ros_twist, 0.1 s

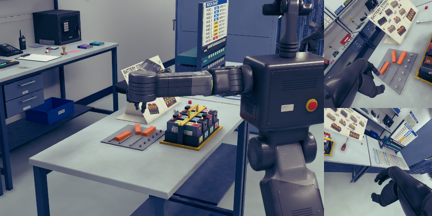R 367 -369 353, 1 0 -100, 99 17 1, 32, tips 15 24 124, 24 71 126, 6 70 125, -10 40 66, -22 39 60. L 370 453 186, 1 0 -100, -97 -26 -1, 18, tips 15 -24 125, 16 -70 126, 6 -44 74, -10 -40 66, -22 -39 59. Base. Camera -1399 940 792, 90 -30 -31, -31 -95 0

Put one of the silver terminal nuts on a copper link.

right_twist: {linear: {x: 0.000, y: 0.000, z: 0.000}, angular: {x: 0.00, y: 0.00, z: 0.00}}
right_gripper: {position: 0.032}
right_thumb: {thumb_x: 0.000, thumb_y: 0.000, thumb_z: 0.000}
right_index: {index_x: 0.000, index_y: 0.000, index_z: 0.000}
right_middle: {middle_x: 0.000, middle_y: 0.000, middle_z: 0.000}
right_ring: {ring_x: 0.000, ring_y: 0.000, ring_z: 0.000}
right_little: {little_x: 0.000, little_y: 0.000, little_z: 0.000}
left_twist: {linear: {x: 0.001, y: 0.001, z: -0.264}, angular: {x: 0.04, y: -0.11, z: 0.00}}
left_gripper: {position: 0.010}
left_thumb: {thumb_x: 0.000, thumb_y: -0.009, thumb_z: -0.005}
left_index: {index_x: 0.000, index_y: 0.009, index_z: -0.005}
left_middle: {middle_x: 0.000, middle_y: 0.000, middle_z: 0.000}
left_ring: {ring_x: 0.000, ring_y: 0.000, ring_z: 0.000}
left_little: {little_x: 0.000, little_y: 0.000, little_z: 0.000}
cmd_vel: {linear: {x: 0.000, y: 0.000}, angular: {z: 0.00}}
